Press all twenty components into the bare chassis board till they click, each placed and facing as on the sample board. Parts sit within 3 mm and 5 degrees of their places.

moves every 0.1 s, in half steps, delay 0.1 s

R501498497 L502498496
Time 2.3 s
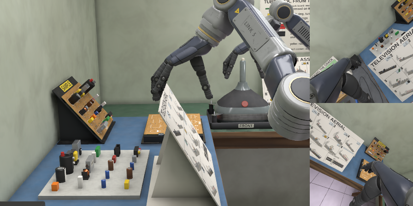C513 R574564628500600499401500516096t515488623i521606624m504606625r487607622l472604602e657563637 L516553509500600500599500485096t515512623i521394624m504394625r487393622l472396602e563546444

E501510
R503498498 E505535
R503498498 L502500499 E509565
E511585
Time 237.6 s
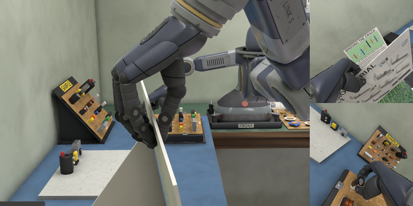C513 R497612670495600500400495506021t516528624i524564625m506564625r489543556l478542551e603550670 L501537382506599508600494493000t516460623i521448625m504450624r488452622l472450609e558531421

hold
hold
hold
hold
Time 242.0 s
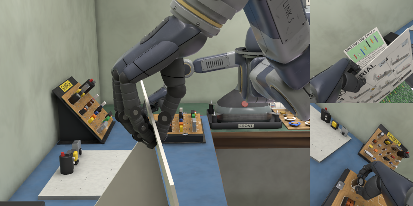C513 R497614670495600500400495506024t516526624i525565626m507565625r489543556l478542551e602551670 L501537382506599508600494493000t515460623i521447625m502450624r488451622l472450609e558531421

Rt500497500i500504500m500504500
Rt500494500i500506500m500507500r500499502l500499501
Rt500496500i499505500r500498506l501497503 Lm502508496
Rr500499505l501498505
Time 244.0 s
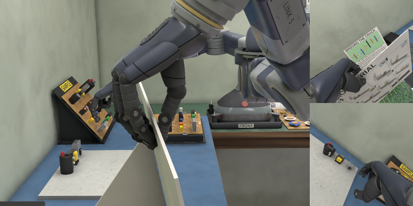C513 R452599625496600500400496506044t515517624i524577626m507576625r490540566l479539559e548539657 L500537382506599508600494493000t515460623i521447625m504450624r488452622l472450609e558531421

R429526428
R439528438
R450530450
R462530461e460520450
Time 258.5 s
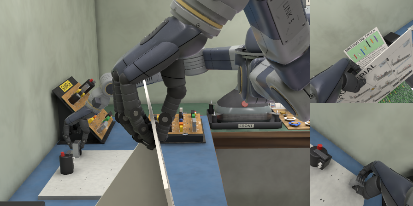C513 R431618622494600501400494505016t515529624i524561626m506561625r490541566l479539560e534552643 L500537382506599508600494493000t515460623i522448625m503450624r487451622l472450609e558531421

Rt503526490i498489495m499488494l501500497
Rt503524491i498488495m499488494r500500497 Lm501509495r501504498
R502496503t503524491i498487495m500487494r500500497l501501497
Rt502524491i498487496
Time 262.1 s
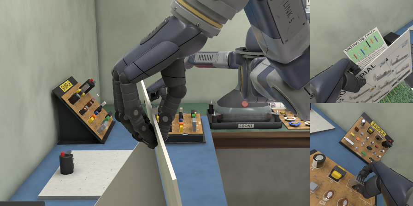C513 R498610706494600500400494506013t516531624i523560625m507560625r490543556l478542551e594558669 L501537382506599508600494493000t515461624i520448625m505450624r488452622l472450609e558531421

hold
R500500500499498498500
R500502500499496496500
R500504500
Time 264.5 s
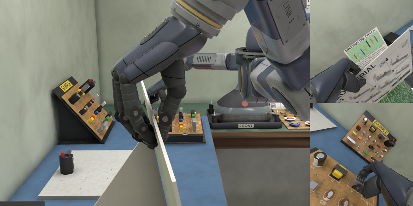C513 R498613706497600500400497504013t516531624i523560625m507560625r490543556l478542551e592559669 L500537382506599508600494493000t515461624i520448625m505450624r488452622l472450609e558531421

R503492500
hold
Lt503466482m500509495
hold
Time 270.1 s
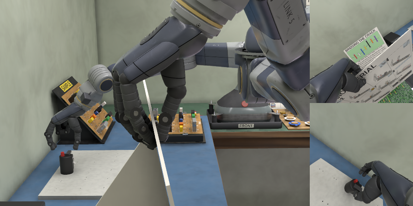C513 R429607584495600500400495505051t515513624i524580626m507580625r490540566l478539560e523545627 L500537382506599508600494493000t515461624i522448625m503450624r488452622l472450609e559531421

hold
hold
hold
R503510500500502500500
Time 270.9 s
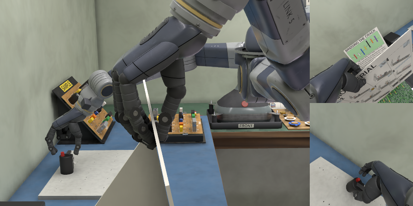C513 R429613584495600500400495507051t515513624i524580626m507580625r490540566l478539560e523547626 L500537382506599508600494493000t515461624i522448625m503450624r488452622l472450609e559531421

R503524500t500505500i500495500m500496500
R503514500t500506500m500495500
R503508500i500495500m500495500
Rt500504500i500494500m500495500
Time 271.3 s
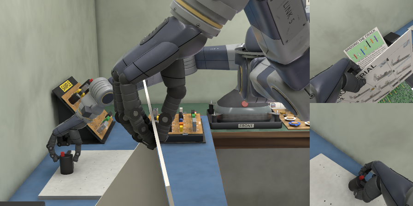C513 R429617584495600500400495507042t515518624i524575626m506575625r490540566l478539560e523549625 L500537382506599508600494493000t515461624i522448625m503450624r488452622l472450609e559531421

Rt500504500i500494500m500495500
Ri500494500m500495500
Rt500499500i500494500m500495500
Rt500501500i500498500m500499500 Lt502467482m502509495
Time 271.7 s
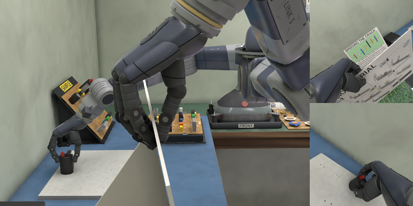C513 R429617584495600500400495507036t515519625i524570626m506570626r490540566l478539560e523549625 L500537382506599508600494493000t515461624i522448625m503450624r488452622l472450609e559531421

Rt501511498i499495498m500496498r500500499l501500499
Rt502523495i499491497m499493497r500500497l501500497
Rt503528492i498487496m499489496
R504496502r500500497l501500497
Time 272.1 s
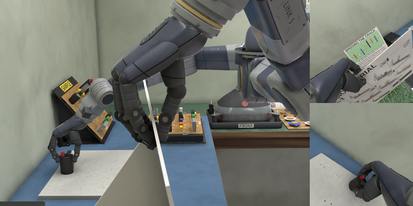C513 R429617584495600500400495507032t515522624i524569625m506569625r490540564l479539557e523549625 L500537382506599508600494493000t516461624i522448625m507450624r488452622l472450609e559531421

R503484505i498486496m500488496r500500497l500500498
R508468511r500500497l500500498
R520456535t502526493r500500497l500500498
R534452562e526468558
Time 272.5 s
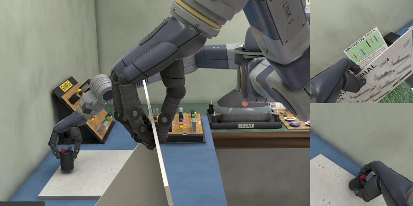C513 R430613586495600500400495507032t515522624i524569625m506569625r490540561l479540555e524548627 L500537382506599508600494493000t516461624i522448625m507450624r488452622l472450609e559531421

R545452588r500501497l500501498e543464575
R554454604e560472585
R557458612500500500500e568476582
R559464615r500501499l500501498e572480574 Lt503466482i497523487m498510494r501505498
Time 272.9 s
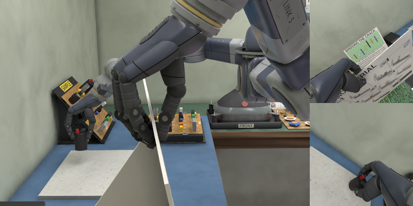C513 R440603605494600500400494507032t515522624i524569625m506569625r490540558l479540553e534541643 L500537382506599508600494493000t516461624i522448625m507450624r488452622l472450609e559531421

R559464615e577486568
R561466614e582486560
R559470615r499501499e583490551 Lm501508495r500504498
R561472616e583498544
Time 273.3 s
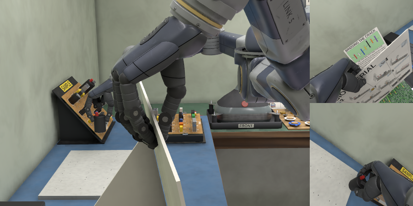C513 R454596633494600500400494507032t515522624i524569625m506569625r490541557l478541551e556537662 L501537382506599508600494493000t516461624i521448625m503450624r488453622l472450609e559531421

R561474616502498499500e583502537
R561478616e574506528 Li498524486m501508496r501502499
R561480616e569510522
R561480616e566514517
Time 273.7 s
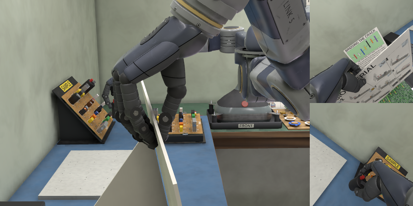C513 R467591659494600501400494506032t515522624i524569625m506569625r490542556l478541551e574538669 L501537382506599508600494493000t515461624i521448625m504450624r488452622l472450609e559531421

R561484616e555518512 Lr501504498
R561486616e547518508
R561490616e536522506
R559494618e527518503
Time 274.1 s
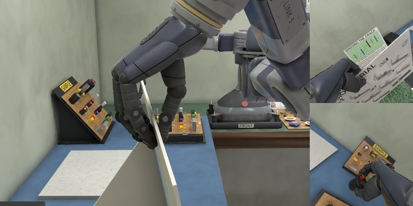C513 R480588685494600500400494506032t515522624i524569625m506569625r490542556l478541551e585543671 L501537382506599508600494493000t515461624i521448625m504450624r488452622l472450609e559531421

R559500618500498500500e517518500
R561506616e503518500
R559516610e494516499
R553528602e479520498
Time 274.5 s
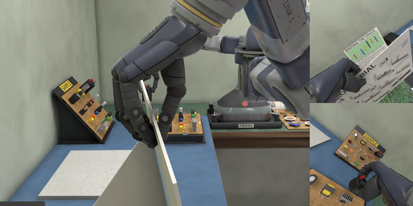C513 R493590710494600500400494506032t515522624i524569625m506569625r490542556l478541551e587547671 L501537382506599508600494493000t515461624i521448625m504450624r488452622l472450609e559531421

R541544579e473524497
R528558554e475522496
R515562528
R507554510
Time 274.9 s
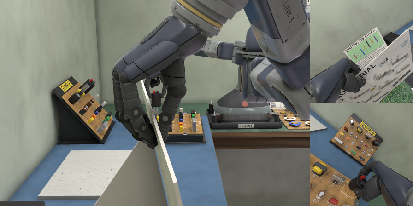C513 R500602723495600500400495506032t515522624i524569625m506569625r490542556l478541551e582552670 L500537382506599508600494493000t515461624i521448625m504450624r488452622l472450609e558531421

R503540500
R502526499t501526493r500501499
R502510499
hold
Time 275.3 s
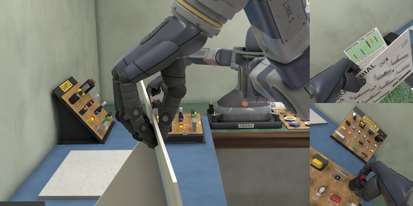C513 R500609723495600500400495506032t514522624i524569625m506569625r490543556l478541551e582556669 L501537382506599508600494493000t515461624i521448625m504450624r488452622l472450609e559531421

hold
hold
hold
R502498499
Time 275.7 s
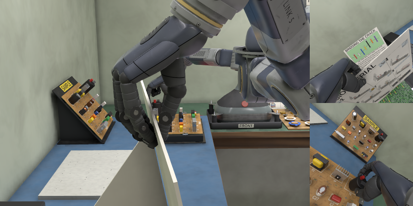C513 R500609723495600500400495506032t514522624i524569625m506569625r490543556l478541551e582556669 L501537382506599508600494493000t515461624i521448625m504450624r488452622l472450609e559531421

hold
hold
hold
R502498499502504499500
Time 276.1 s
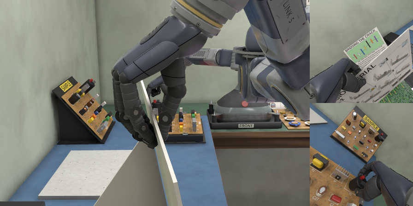C513 R500609723495600500400495506032t514522624i524569625m506569625r490543556l478541551e582556669 L501537382506599508600494493000t515461624i521448625m504450624r488452622l472450609e559531421

R502500499503506498500
R503502498
R503502498
R503502500t503526493
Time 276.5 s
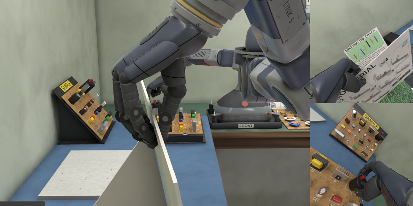C513 R500610722496600502400496508032t514522624i524569625m506569625r490543556l478541551e583556669 L501537382506599508600494493000t515461624i521448625m504450624r488452622l472450609e559531421

R501504502
R500506500
R502504499
Lt502467482r500504498
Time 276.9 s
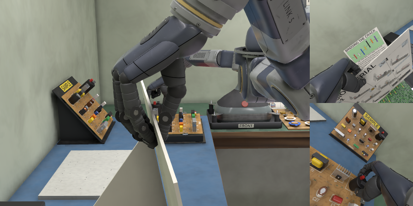C513 R499611722496600502400496508032t514522624i524569625m506569625r490543556l478541551e583557669 L501537382506599508600494493000t515461624i521448625m504450624r488452622l472450609e558531421

R503502500
hold
hold
R503510500 Lr501502499
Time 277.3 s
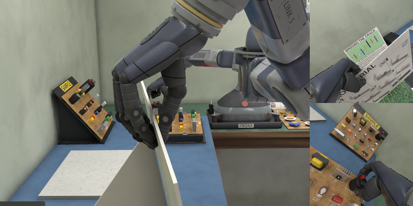C513 R499611722496600502400496508032t514522624i524569625m506569625r490543556l478541551e583557669 L501537382506599508600494493000t515461624i521448625m504450624r487452622l472450609e558531421

R503516500
R503522500
R503528500t504526492 Li498523487r500504498
R503530500
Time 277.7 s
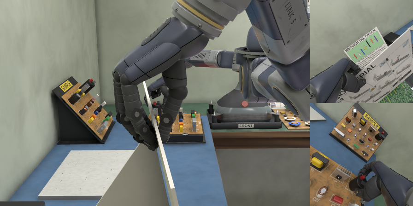C513 R499611722495600503400495508032t514522624i524568625m506569625r490543556l478541551e582558669 L501538381506599509600495493000t515461624i521448625m504450624r488452622l472450609e558531421

R504532502
R503532500
Lm501509495r501502499
hold
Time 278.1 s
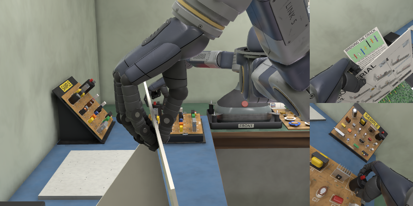C513 R499612722495600503401494508032t514521624i524568625m506569624r490543556l478541551e582558669 L501538381506599509600495493000t515461624i521448625m504450624r487452622l472450609e559531421

hold
R503518500 Lr501504498
R503504500
R503498500
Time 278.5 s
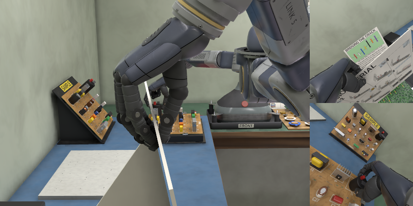C513 R499611723496600502400495508032t514521624i524568625m506569625r490543556l478541551e582558669 L501537382506599508600495493000t515461624i521448625m503450624r488452622l472450609e559531421

R503494500
R504492499
R504492499
R502492499
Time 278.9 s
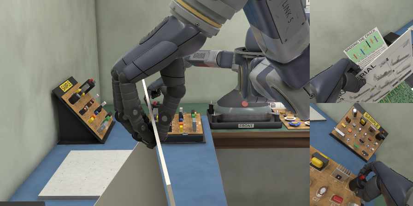C513 R499611723496600502400496508032t514521624i524568625m506569625r490543556l478541551e583557669 L500537382506599508600494493000t515461624i521448625m503450624r488452622l472450609e558531421

hold
hold
hold
R502496499t501513497i499493498m500494498e500492500
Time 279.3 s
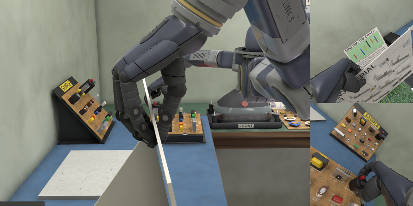C513 R499611723496600502400496508032t514521624i524568625m506569625r490543556l478541551e583557669 L501537382506599508600494493000t515461624i521448625m503450624r488452622l472450609e559531421

Rt500501500i500500501m500499500
R503498500t500499500i500502500m500502500
Rt500498500i500503500m500503500
Rt500497500i500503500m500504500
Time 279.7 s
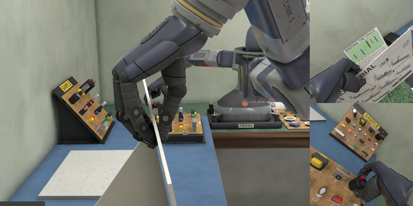C513 R499611723496600502400495508037t514519624i524571625m506571625r490543556l478541551e583557669 L501537382506599508600494493000t515461624i521448625m503450624r488452622l472450609e559531421

Rt500495500i500506500m500506500r500499502l500499501
R503502500t501497500i500506500m500505500r500497503l501497503
Rr500498506l501498505
Rr500499504 Lr501505497
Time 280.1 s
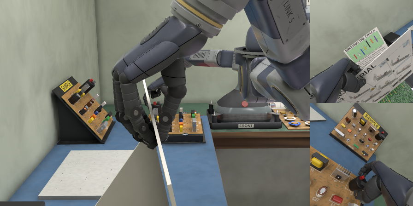C513 R499611723496600502400496508047t515515624i524577626m506577625r490540559l479539554e583557669 L501537382506599508600494493000t515461624i521448625m503450624r488452622l472450609e558531421

Rr500500503
Rr500500502l500500502
R503502500r500500502
Rr500500502l500500502
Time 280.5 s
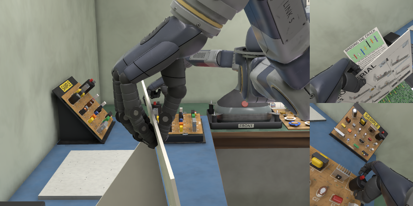C513 R500611723496600502400496508047t515515624i524578626m506577625r490540563l478539557e583557669 L501537382506599508600494493000t515461624i521448625m503450624r488452621l472450609e558531421

Rr500500502
Rr500500502l501500502
Rr500500502
R502490499
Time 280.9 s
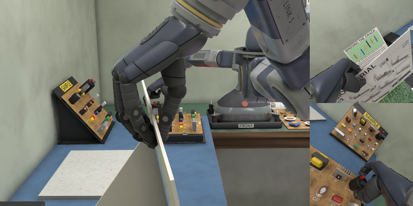C513 R500611723496600502400496508047t515515624i524578626m506577625r490540565l479539559e583557669 L501537382506599508600494493000t515461624i521448625m503450624r488452621l472450609e558531421

R502474499
R512454499 Lr501503498
R526436499500496500500
R551424496499492498500
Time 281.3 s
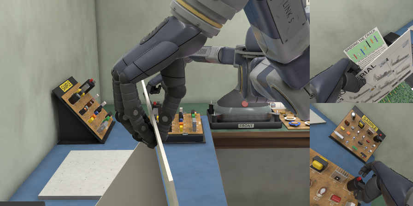C513 R502602722496600502400496507047t515515624i524578626m506577625r490540566l479539559e586553670 L500537382506599508600494493000t515461624i521448625m503450624r488452621l472450609e558531421

R582422491499488498500e566464507
R605428489499484498500e582466501
R612436489498482497500e577472494
R607446488498482497500e567478491
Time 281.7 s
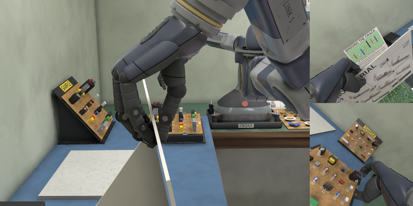C513 R519588720497600502400497498047t515515624i524578626m506577625r490540566l479539559e599547670 L501537382506599508600495493000t515461624i521448625m503450624r488451621l472450609e559531421

R596456491498484497500e556482489
R582468491498486497500e541486493
R569480493498488497500e535490490
R554494496499492498500e527496493
